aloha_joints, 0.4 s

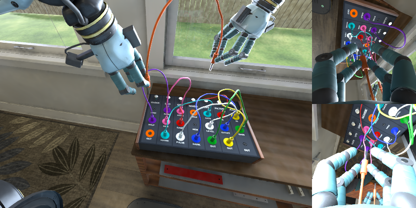R joints 119 28 -99 61 -49 96 9, 539 -120 338, -5 38 -93, -88 -45 -13, 23, tips 19 -19 131, 19 20 131, -19 13 133, -19 -12 133. L joints 136 53 -95 123 -60 81 91, 373 102 338, 28 -27 -92, 92 33 19, 23, tips 19 20 131, 19 -20 131, -19 -11 132, -19 14 134. Torso joints 600. Base. Camera 130 13 538, 66 12 -75, 18 -98 0
[2.380, 0.918, -1.653, 2.140, -1.047, 1.422, 1.580, 0.21, 0.019, 0.020, 0.131, 0.019, -0.020, 0.131, -0.019, -0.011, 0.132, -0.019, 0.014, 0.134, 2.081, 0.495, -1.735, 1.073, -0.864, 1.670, 0.158, 0.21, 0.019, -0.019, 0.131, 0.019, 0.020, 0.131, -0.019, 0.013, 0.133, -0.019, -0.012, 0.133, 0.600, 0.000, 0.000, 0.000]

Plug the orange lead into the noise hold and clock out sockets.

[2.262, 0.989, -1.751, 2.335, -1.254, 1.272, 1.659, 0.21, 0.019, 0.020, 0.131, 0.019, -0.020, 0.131, -0.019, 0.005, 0.125, -0.019, 0.000, 0.129, 1.921, 0.511, -1.774, 1.130, -0.938, 1.497, 0.107, 0.21, 0.019, -0.019, 0.131, 0.019, 0.020, 0.131, -0.019, -0.006, 0.124, -0.019, 0.005, 0.126, 0.600, 0.000, 0.000, 0.000]
